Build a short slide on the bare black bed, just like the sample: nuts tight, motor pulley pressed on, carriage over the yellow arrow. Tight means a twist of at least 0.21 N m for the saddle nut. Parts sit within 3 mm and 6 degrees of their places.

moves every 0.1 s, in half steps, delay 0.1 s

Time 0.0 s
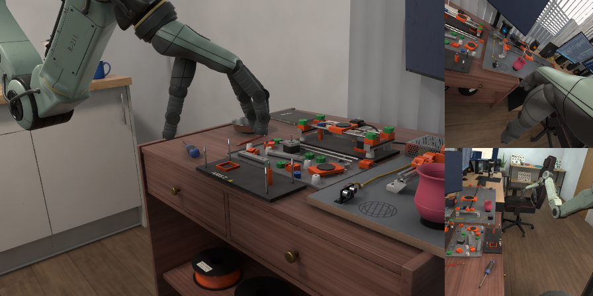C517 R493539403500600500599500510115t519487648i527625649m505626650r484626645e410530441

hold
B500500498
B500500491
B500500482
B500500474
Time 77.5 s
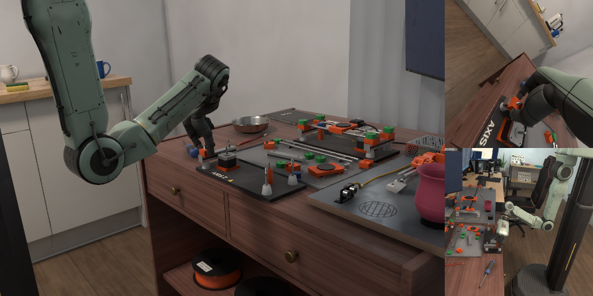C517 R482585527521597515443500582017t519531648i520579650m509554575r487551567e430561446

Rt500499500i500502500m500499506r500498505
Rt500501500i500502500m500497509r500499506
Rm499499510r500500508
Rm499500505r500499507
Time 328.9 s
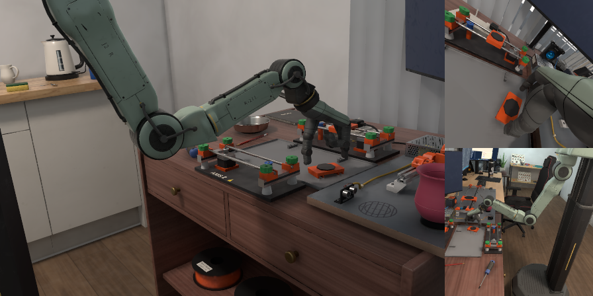C517 R564589506500600500595500530063t519500649i519612650m508552589r487549580e460554458

R500522500
R500534500t500502500i500499500
R500534500t500506501i500495501m500500499r500500499
R500524500t500501500i500499500m500500501r500499500
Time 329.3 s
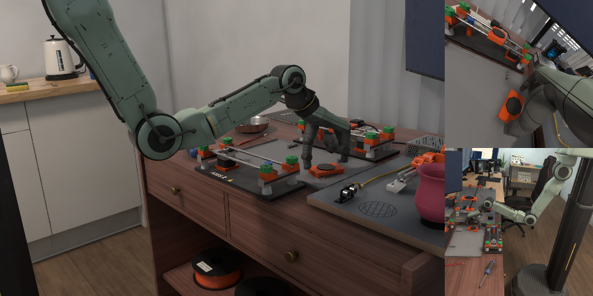C517 R564594506500600500595500530063t519500649i519612650m508552589r487549580e460555458

R500512500i500499500
Rt500498500m500500501r500500501
hold
Rt500503500i500498500
Ri500496500
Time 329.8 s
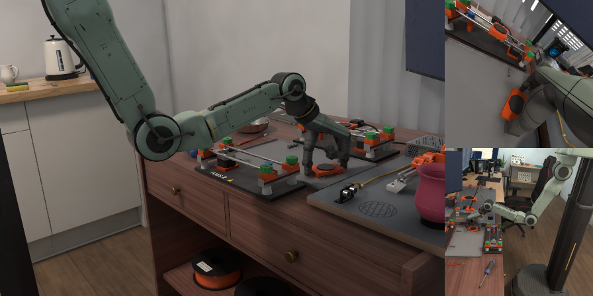C517 R564597506500600500595500530060t519502649i519609650m508552590r487549580e459555458

Rt500503500i500496500
Rt500504500i500496500
Rt500504500i500496500
Rt500499500i500499500
Rt500505500i500494500m500500498r500500498
Rt501513500i501487500m500499496r500500496
Rt501519500i502482500
Rm500500496r500500496
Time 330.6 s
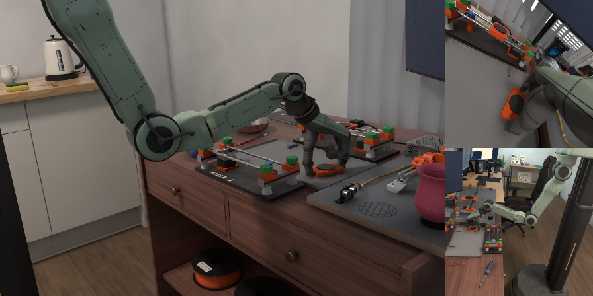C517 R564597506500600500595500530053t519506649i519605650m508552588r487549578e459555458

Rt500520499i501481499m500500496r500500497
Rm500500496r500500497
Rt501519499m500500496r500500497
Rm500500496r500501497
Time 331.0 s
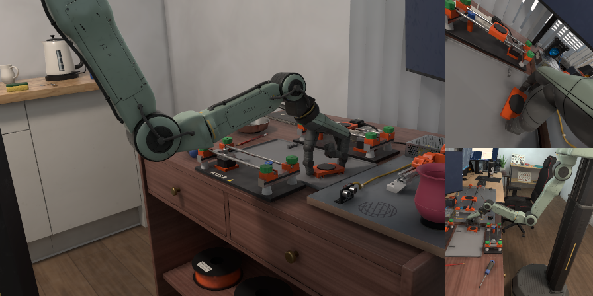C517 R564597506500600500595500530052t519507649i519604650m508552583r487549574e459555458

hold
R500490500m500500496r500501497
R500470500
R500450500m500501498r500501497
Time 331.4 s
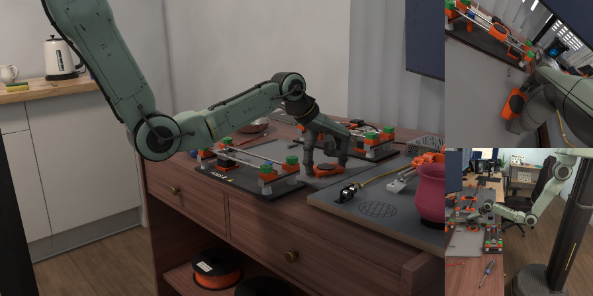C517 R564597506500600500595500530052t519507649i519604650m508552579r487550571e459555458

R500440500
R493436500m500502499r500502498
R477438502500496500500
R454452503500490500500
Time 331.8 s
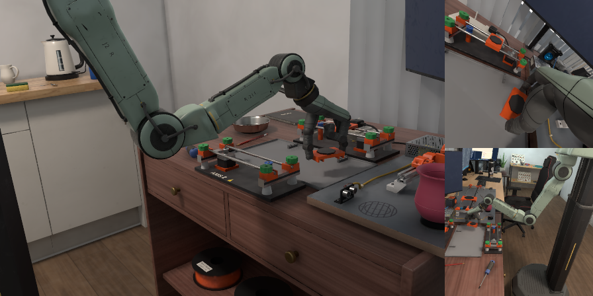C517 R563584506500600500595500530053t519507649i519604650m508553577r487551568e461554459

R426478503499486502500
R407496502499484502500
R400502502499482502500
R400504502499482502500
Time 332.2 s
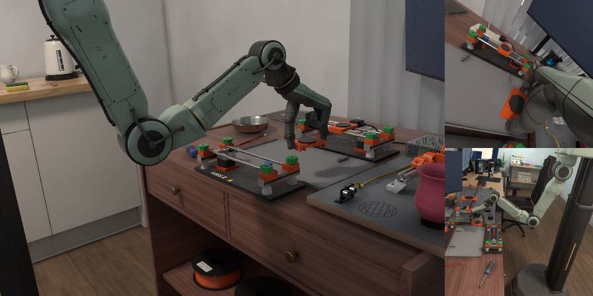C517 R549578506501600500592499539053t519507649i519604650m508554576r487552567e452557456

R401506503501480503500
R402506502501482503500
R406504504499482502500
R418502503499484502500
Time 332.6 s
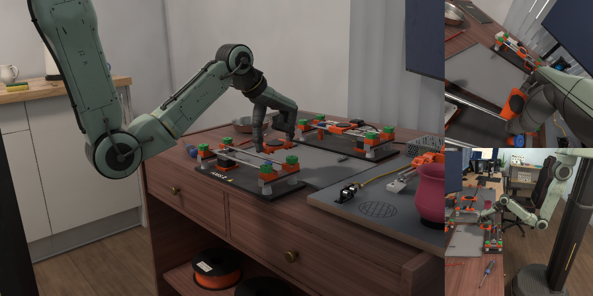C517 R527578506501600500586499551053t519507649i519604650m508554576r487552567e437561449

R438502502501488503500
R456504501501492503500
R466504501501494503500
R477502502
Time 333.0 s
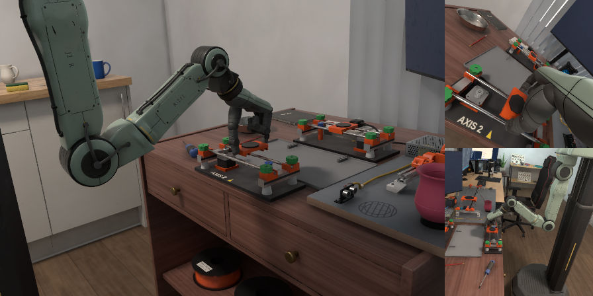C517 R513579507501600500581499558053t519507649i519604650m508554576r487552567e427561443

R490500500500498500500
R498498499500498500500
R500500500
hold
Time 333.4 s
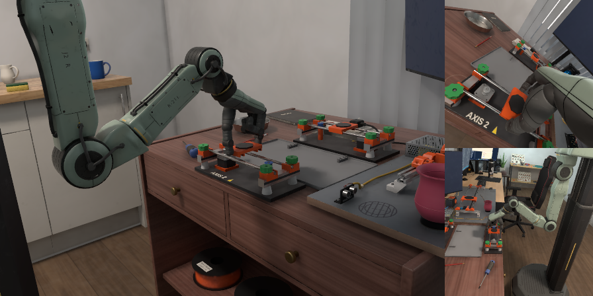C517 R509579507501600500580500560053t519507649i519604650m508554576r487552567e425561442

hold
hold
R500504500
R500508500
R500510500
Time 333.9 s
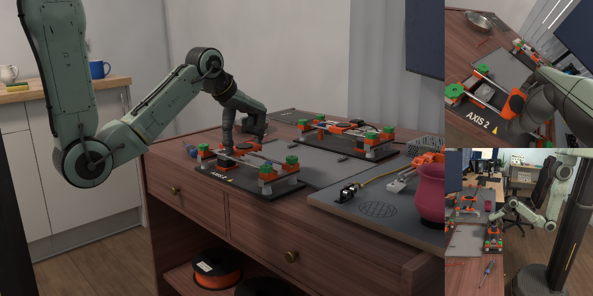C517 R510579507500600500580500560053t519507649i519604650m508554576r487552567e425561442

R500510500
R500510500
R500510500
R500510500
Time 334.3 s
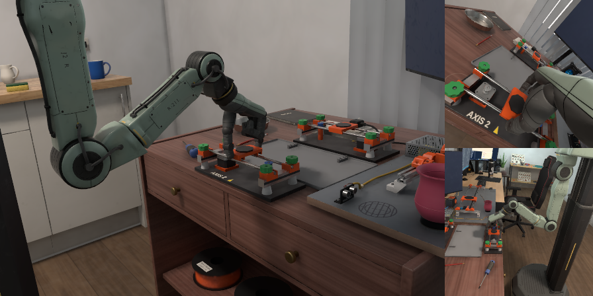C517 R510582507500600500580500560053t519507649i519604650m508554576r487552567e424561442

R500510500t500516500i502485500
Rt500506500i501494500
Rt500499500i500501500
hold
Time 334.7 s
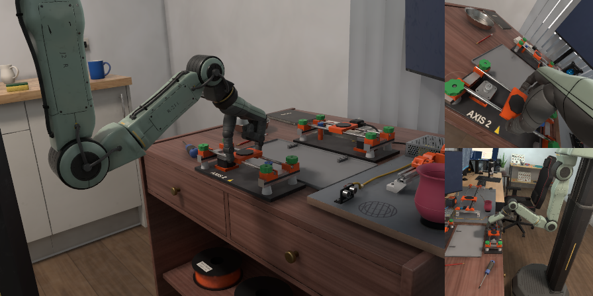C517 R510584507500600500580500560054t519506649i520604650m508554576r487552567e423561441

Rt500499500
Ri500501500
Rt500498500i500502500
Rt500495500i500506500m500499503r500499503
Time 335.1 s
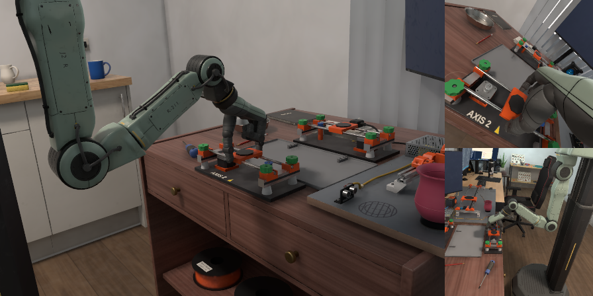C517 R510583507500600500580500560057t519504649i519606650m508554576r487552567e423561441

Rt500496500i500505500m500498508r500498506
Rt500498500i500503500m500498509
Rm500499508r500499507
Rt500501500m500500506r500499506
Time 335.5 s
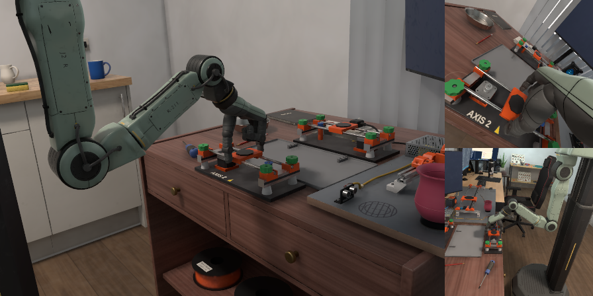C517 R510583507500600500580500560062t519500649i519611650m508552583r487550572e423561441

Rr500499506
Rm500501503
Rr500499502
hold
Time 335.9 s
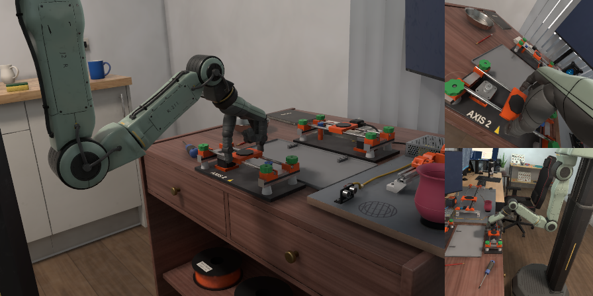C517 R510583507500600500580500560062t519501649i519611650m508552589r487549579e423561441

R500488500
R500470500
R500454500
R500442500
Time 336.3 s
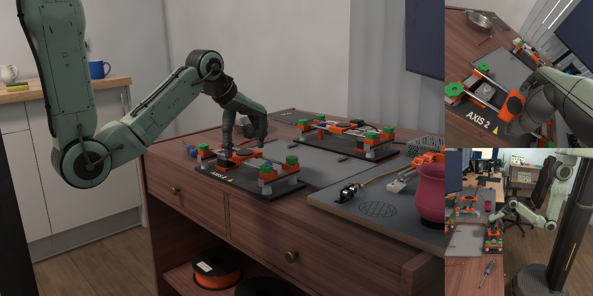C517 R510579507500600500580500560062t519501649i519611650m508553590r487548580e424561442

R500432500
R500430500
R500436500
R502444501
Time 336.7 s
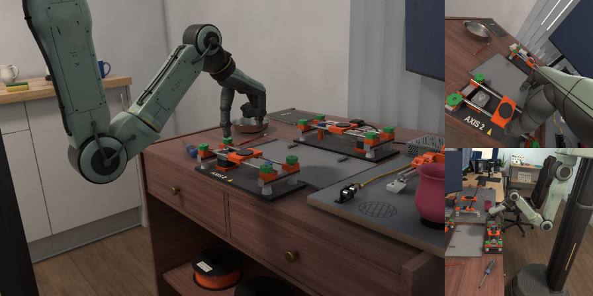C517 R510564507501600500580499560062t519501649i519611650m508553590r487548580e431561446

R502456501
R500472500
R500486500
R500494500
